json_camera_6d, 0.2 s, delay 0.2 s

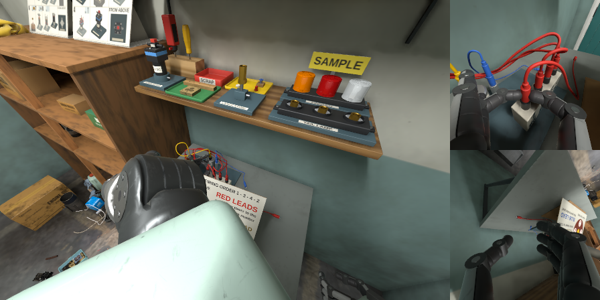R 323 393 485, -28 2 96, -95 14 -27, 40, tips 0 -30 145, 23 28 147, 0 28 147, -23 28 147. L -91 110 905, 93 11 35, 17 72 -67, 8, tips 0 14 129, 23 -88 140, 0 -11 129, -23 -78 145. Base. Head 61 43. Camera 811, 0 -73 -68
{"right": {"position": [0.323, 0.393, 0.485], "rotation": [0.143, 0.990, 0.022, -0.951, 0.143, -0.275], "gripper": 0.040, "thumb": [0.000, -0.030, 0.145], "index": [0.023, 0.028, 0.147], "middle": [0.000, 0.028, 0.147], "ring": [-0.023, 0.028, 0.147]}, "left": {"position": [-0.091, 0.110, 0.905], "rotation": [0.325, -0.681, -0.656, 0.169, 0.725, -0.668], "gripper": 0.008, "thumb": [0.000, 0.014, 0.129], "index": [0.023, -0.088, 0.140], "middle": [0.000, -0.011, 0.129], "ring": [-0.023, -0.078, 0.145]}, "base": [0.000, 0.000, 0.000], "head": [1.067, 0.752]}

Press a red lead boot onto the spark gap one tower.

{"right": {"position": [0.323, 0.393, 0.484], "rotation": [0.142, 0.990, 0.021, -0.951, 0.142, -0.275], "gripper": 0.040, "thumb": [0.000, -0.030, 0.145], "index": [0.023, 0.028, 0.147], "middle": [0.000, 0.029, 0.147], "ring": [-0.023, 0.028, 0.147]}, "left": {"position": [-0.092, 0.122, 0.914], "rotation": [0.335, -0.683, -0.649, 0.168, 0.721, -0.672], "gripper": 0.000, "thumb": [0.000, -0.003, 0.118], "index": [0.023, -0.089, 0.140], "middle": [0.000, 0.014, 0.111], "ring": [-0.023, -0.077, 0.145]}, "base": [0.000, 0.000, 0.000], "head": [1.065, 0.751]}
